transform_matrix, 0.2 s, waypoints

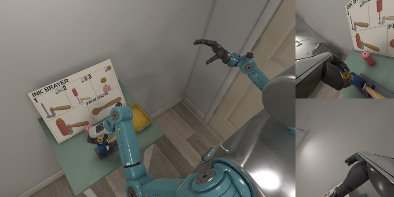R 466 -191 419, 30 95 4, 93 -30 19, 96, tips 15 -12 123, 21 106 124, 4 106 125. L 491 352 138, 0 0 -100, -37 -93 0, 20, tips 15 -30 124, 24 -64 126, 6 -65 125. Base. Camera 77 450 976, 45 -40 -80, -60 -80 6
right matrix: -0.196 0.935 0.297 0.466 0.021 -0.299 0.954 -0.191 0.980 0.193 0.039 0.419; gripper: 0.096; thumb: 0.015 -0.012 0.123; index: 0.021 0.106 0.124; middle: 0.004 0.106 0.125
left matrix: 0.928 -0.372 -0.003 0.491 -0.372 -0.928 0.002 0.352 -0.004 -0.001 -1.000 0.138; gripper: 0.020; thumb: 0.015 -0.030 0.124; index: 0.024 -0.064 0.126; middle: 0.006 -0.065 0.125
base: 0.000 0.000 0.000

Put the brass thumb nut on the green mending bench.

left gripper: 0.005; thumb: 0.015 -0.038 0.122; index: 0.023 -0.059 0.125; middle: 0.006 -0.062 0.124
